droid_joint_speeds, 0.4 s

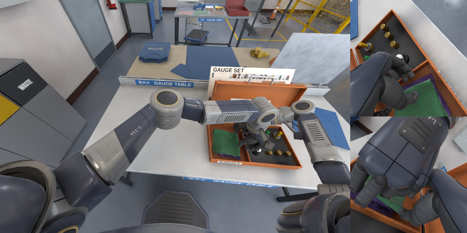R joints 67 58 -71 68 109 -95 -89, 454 -292 77, 1 31 -95, 4 95 31, 26, tips 15 26 124, 24 67 125, 6 67 125, -10 40 66, -21 39 60. L joints -36 84 -92 41 93 -66 -17, 370 -289 78, 1 31 -95, 4 95 31, 27, tips 15 -26 124, 23 -68 125, 6 -67 125, -10 -40 66, -22 -39 60. Torso joints 552. Base. Head 5 52. Camera 108 4 606, 61 6 -79, 9 -100 0

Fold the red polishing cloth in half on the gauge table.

[-0.02, 0.20, 0.01, 0.32, -0.13, 0.03, 0.38, 0.73, 0.000, 0.000, 0.000, 0.000, 0.000, 0.000, 0.000, 0.000, 0.000, 0.000, 0.000, 0.000, 0.000, 0.000, 0.000, 0.35, 0.05, 0.10, 0.53, -0.07, 0.19, 0.17, 0.72, 0.000, 0.000, 0.000, 0.000, 0.000, 0.000, 0.000, 0.000, 0.000, 0.000, 0.000, 0.000, 0.000, 0.000, 0.000, -0.003, 0.000, 0.000, 0.000, 0.00, 0.00]
